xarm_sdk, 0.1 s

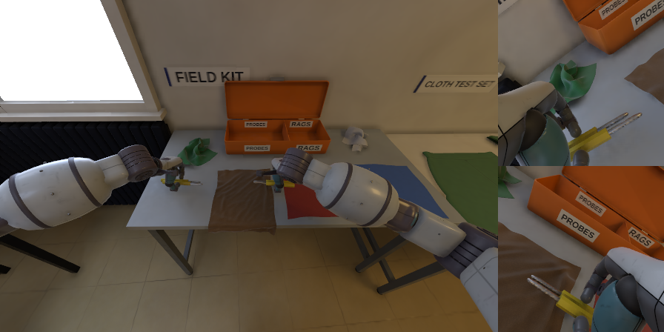R 672 -114 866, 0 0 -100, 100 -5 0, 11, tips 25 35 133, 26 78 136, 9 56 79. L 680 294 864, 0 0 -100, -100 5 0, 11, tips 25 -35 133, 26 -78 136, 9 -56 79. Base. Head 0 45. Camera 197 0 1446, 71 0 -71, 0 -100 0
right.set_servo_cartesian([672.3, -113.8, 866.3, 179.7, 0.0, 87.3])
right.set_gripper_position(79)
right.move_thumb(24.6, 35.3, 133.2)
right.move_index(26.1, 78.0, 135.7)
right.move_middle(8.6, 55.7, 78.6)
left.set_servo_cartesian([680.2, 293.8, 863.9, 179.9, -0.1, -92.9])
left.set_gripper_position(81)
left.move_thumb(24.7, -35.3, 133.2)
left.move_index(26.1, -78.0, 135.7)
left.move_middle(8.5, -56.1, 78.8)
base.move(0.0, 0.0, 0.0)
head.move(0.1, 45.1)

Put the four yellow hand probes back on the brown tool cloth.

right.set_servo_cartesian([657.3, -89.8, 865.3, 179.8, 0.0, 87.5])
right.set_gripper_position(0)
right.move_thumb(24.4, 39.9, 132.1)
right.move_index(27.1, 71.2, 132.6)
right.move_middle(8.6, 56.0, 79.3)
left.set_servo_cartesian([673.1, 291.8, 865.9, 179.8, -0.1, -92.5])
left.set_gripper_position(0)
left.move_thumb(24.6, -40.3, 131.7)
left.move_index(27.1, -71.3, 132.5)
left.move_middle(8.5, -56.2, 78.7)
base.move(-0.1, 0.0, 0.0)
